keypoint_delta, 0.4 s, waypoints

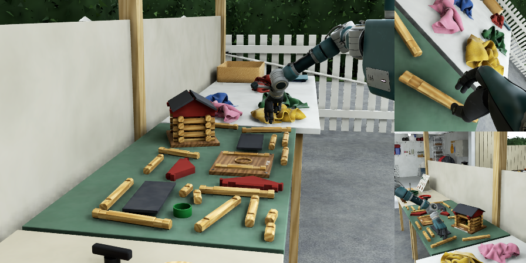R 321 467 2177, 0 100 1, -4 -1 100, 29, tips 15 25 124, 24 69 124, 6 69 125, -10 40 66, -21 39 59. Base. Camera 524, 0 23 97, 100 1 0

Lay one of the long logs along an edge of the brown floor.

R500499498499500495499500504t500498501i500502500m500501501r500500500l500500500
